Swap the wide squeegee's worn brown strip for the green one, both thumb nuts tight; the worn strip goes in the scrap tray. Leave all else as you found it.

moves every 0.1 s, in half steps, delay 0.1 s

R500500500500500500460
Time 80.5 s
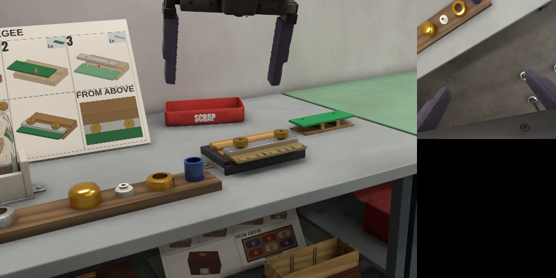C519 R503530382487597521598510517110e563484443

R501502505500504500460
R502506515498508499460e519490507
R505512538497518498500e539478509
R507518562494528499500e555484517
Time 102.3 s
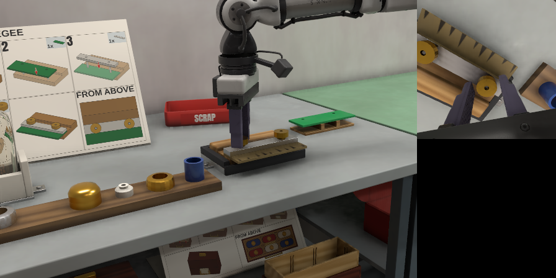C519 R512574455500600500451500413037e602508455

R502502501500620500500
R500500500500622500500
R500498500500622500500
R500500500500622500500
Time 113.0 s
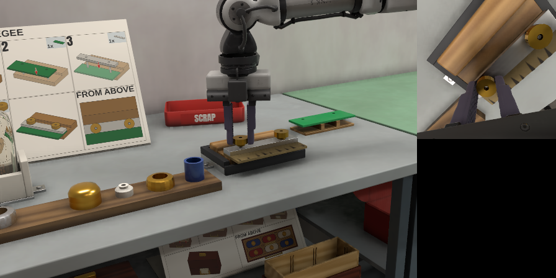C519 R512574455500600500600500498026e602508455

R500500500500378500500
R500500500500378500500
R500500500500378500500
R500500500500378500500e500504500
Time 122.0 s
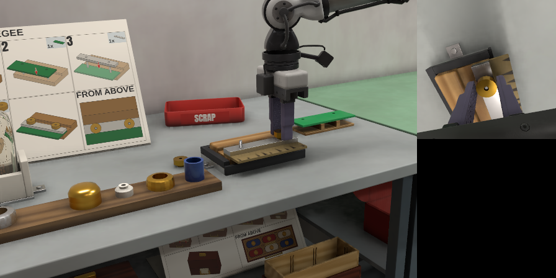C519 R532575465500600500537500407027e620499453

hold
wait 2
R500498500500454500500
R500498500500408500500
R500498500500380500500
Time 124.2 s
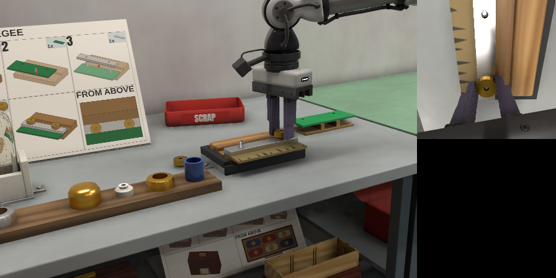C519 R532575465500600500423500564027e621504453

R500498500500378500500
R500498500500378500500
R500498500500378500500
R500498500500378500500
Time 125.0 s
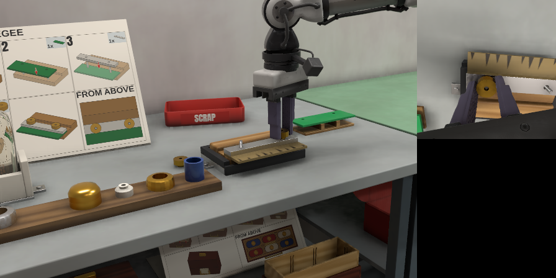C519 R532575465500600500436500423027e621505453

hold
hold
R500500500500500500500
hold
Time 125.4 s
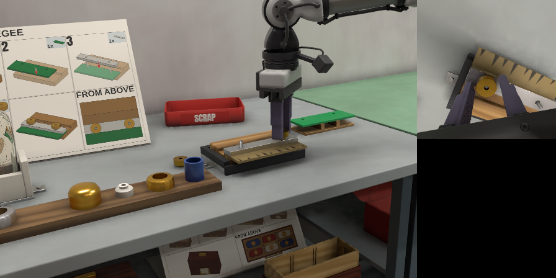C519 R532574465500600500456500410037e621505453

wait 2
R500500500500546500500
R500500500500594500500
R500500500500620500500
R500500500500622500500e500500500
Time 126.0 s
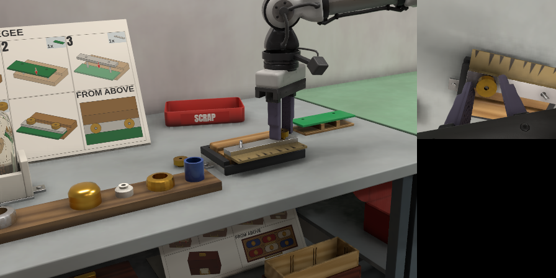C519 R532574465500600500424500435037e621504453

R500500500500622500500
R500500500500622500500
R500500500502622501500
R500500500502622501500e504504500
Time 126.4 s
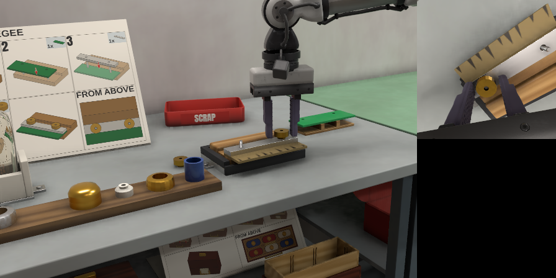C519 R532575465500600500401500513037e620503453

R500500500500620500500
R500500500499620502500
R500502500500622500500
R500498500500622500500
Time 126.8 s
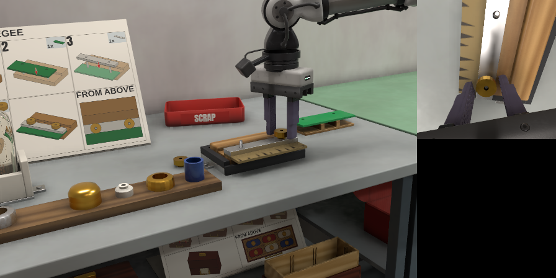C519 R532575465500600500434500575037e620504453

R500498500500622500500
R500500500499622502500
R500500500500622500500
R500500500500622500500
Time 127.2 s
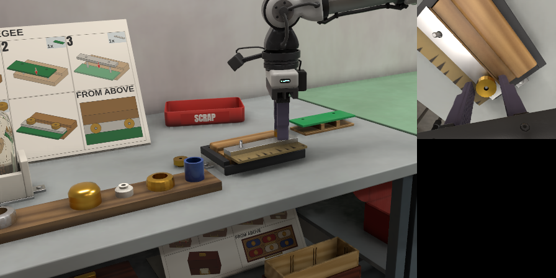C519 R532574465500600500512500599037e620503453

R500500500500622500500
R500500500502622501500
R500500500500620500500
R500500500500620500500
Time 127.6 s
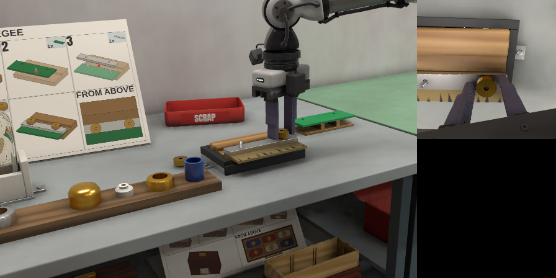C519 R532574465500600500582500557037e620502453

R500500500500622500500
R501500498500622500500
R501500498500622500500
R500500500500622500500
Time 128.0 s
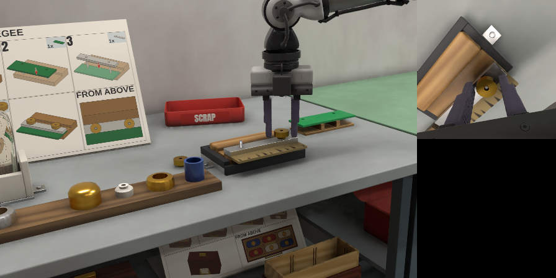C519 R532574465500600500595500467037e620500453

R500500500500622500500
R500500500500614500500
R500500500500574500500
R500500500500532500500
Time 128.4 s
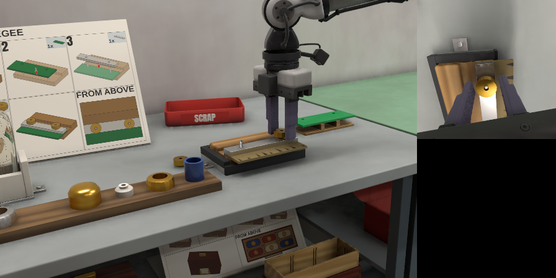C519 R532574465500600500550500413037e620498453

hold
R500500500500500500479
hold
hold
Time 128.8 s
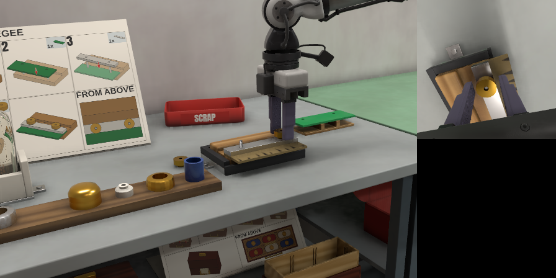C519 R532575465500600500537500407034e619498453

hold
R500500500500492500500e500508500
R500500500500454500500
R500500500500410500500
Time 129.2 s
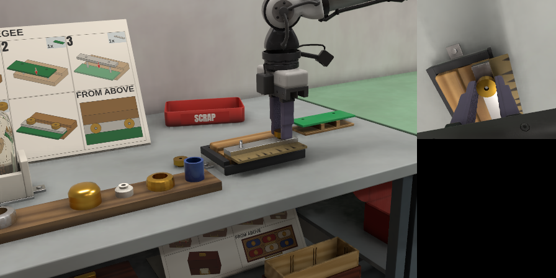C519 R532574465500600500538500408026e620498453

R500500500500384500500
R500500500500378500500
R500500500500378500500
R500500500500378500500
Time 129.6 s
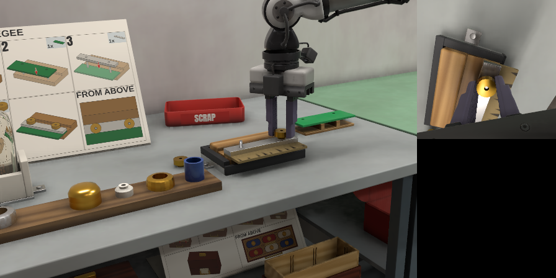C519 R532574465500600500593500464026e620500453

R500500500500378500500
R500500500500378500500
R500500500500378500500
R500500500500378500500
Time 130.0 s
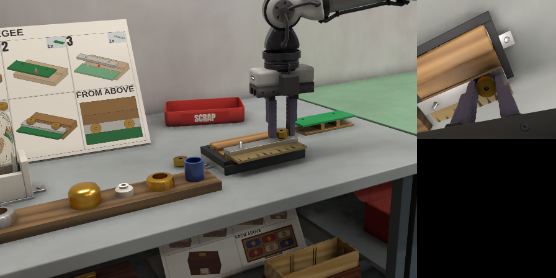C519 R532574465500600500594500535026e620501453

R500500500500378500500e504512500
R500500500501380498500
R500500500501380498500
R500500500500378500500
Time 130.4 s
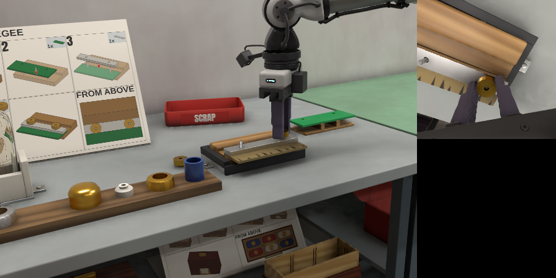C519 R532574465500600500537500593026e621503453

R500500500500378500500
R500500500500378500500
R500500500500378500500
R500500500500378500500
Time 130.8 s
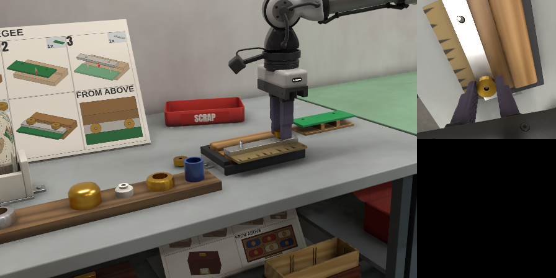C519 R532574465500600500446500584026e621503453

R500500500500378500500
R500500500502378501500
R500500500502378501500
R500500500500378500500e500506500
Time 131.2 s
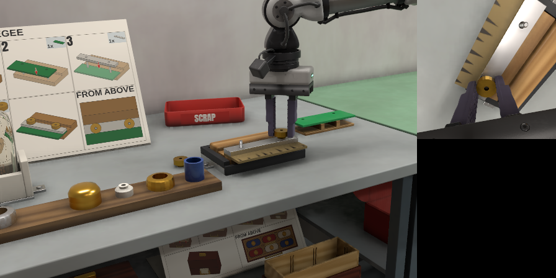C519 R532574465500600500404500527026e621504453

R500500500500378500500
R500500500500378500500
R500500500500378500500
R500500500500386500511
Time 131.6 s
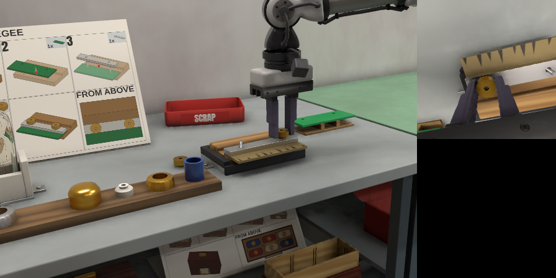C519 R532574465500600500416500446026e621504453

R500500500502424501500
hold
R500500500500494500500
hold
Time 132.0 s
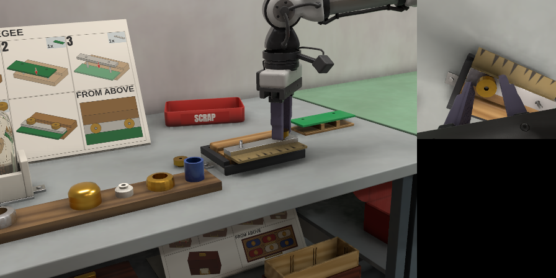C519 R532574465500600500456500410037e621505453

hold
hold
R500500500500548500500
R500500500500594500500
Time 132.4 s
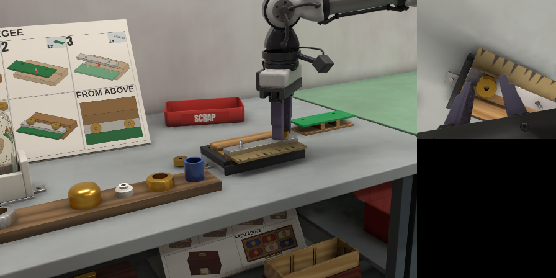C519 R532574465500600500455500411037e621505453

R500500500500620500500e497502501
R500500500500620500500
R500500500500622500500
R500500500500622500500
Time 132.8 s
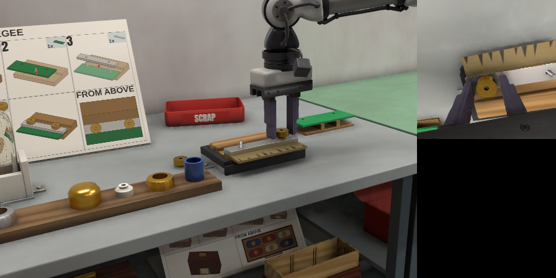C519 R532574465500600500408500461037e621505453

R500500500502622501500
R500500500502622501500
R500500500499622502500
R500498500499622502500e500502500
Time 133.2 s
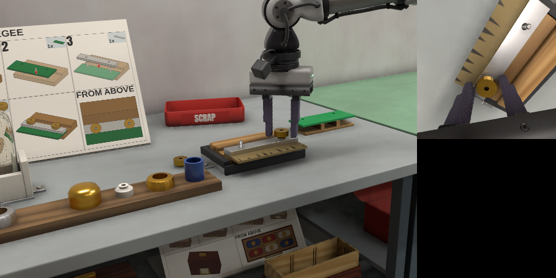C519 R532574465500600500414500552037e621503453

R500500500500622500500
R500500500500622500500
R500500500500620500500
R500500500500620500500
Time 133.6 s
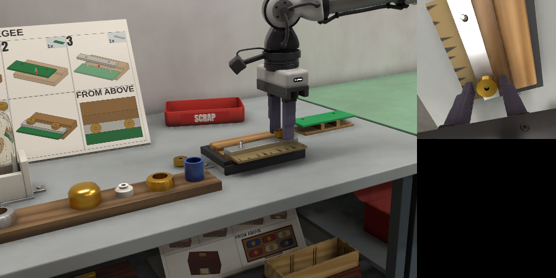C519 R532574465500600500471500596037e620503453

R500500500500622500500
R500500500500622500500e500500500
R500500500500622500500
R500500500500622500500
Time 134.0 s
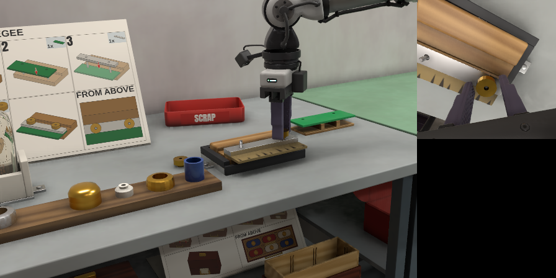C519 R532574465500600500560500580037e620502453

R500500500502622501500
R500500500502622501500
R500500500500622500500
R500500500499622502500
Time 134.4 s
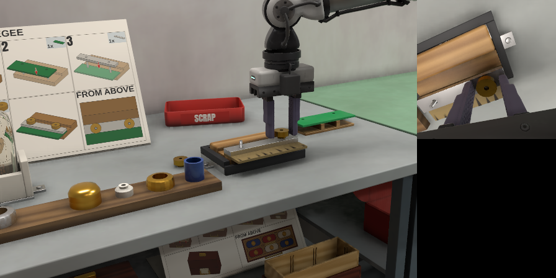C519 R532574465500600500598500519037e620501453

R500500500499620502500e500498500
R500500500500620500500
R500500500500622500500
R500500500500614500500
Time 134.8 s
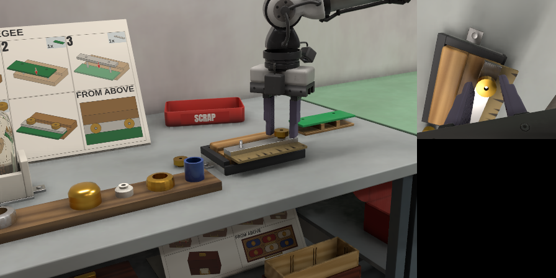C519 R532574465500600500573500432037e620499452

R500500500500576500500
hold
R500500500500506500500
R500500500500500500479
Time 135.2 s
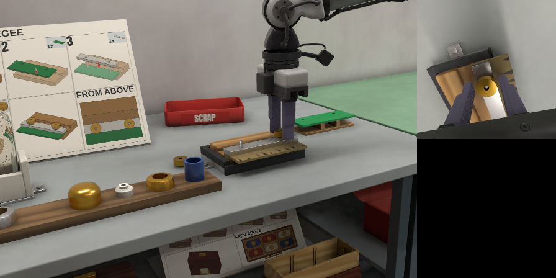C519 R532574465500600500537500407037e620498452

hold
hold
hold
hold
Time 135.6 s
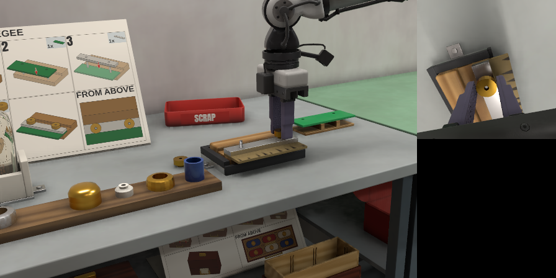C519 R532574465500600500537500407027e620498452

hold
R500500500500492500500
R500500500500454500500
R500500500500410500500
R500500500500384500500
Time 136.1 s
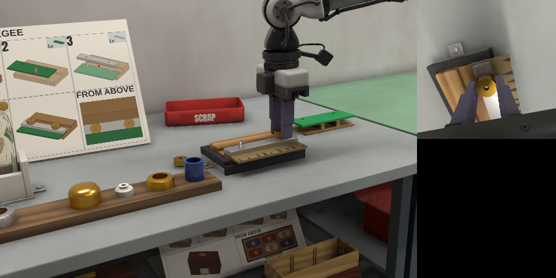C519 R532574465500600500554500416027e620499452

R500500500500378500500
R500500500500378500500e502514501
R500500500501378498500
R500500500501378498500
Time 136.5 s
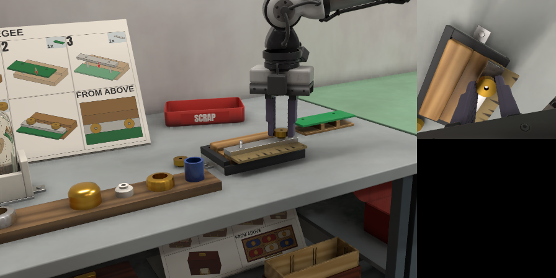C519 R532574465500600500596500474027e620500452

R500500500501378498500
R500500500501378498500
R500500500501378498500
R500500500501378498500
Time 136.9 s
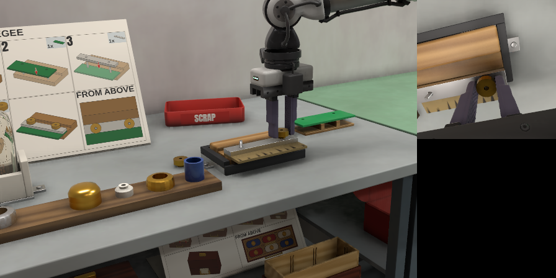C519 R532574465499600500584500554027e621501453

R500500500501378498500
R500500500501378498500e497510501
R500500500501378498500
R500500500501380498500
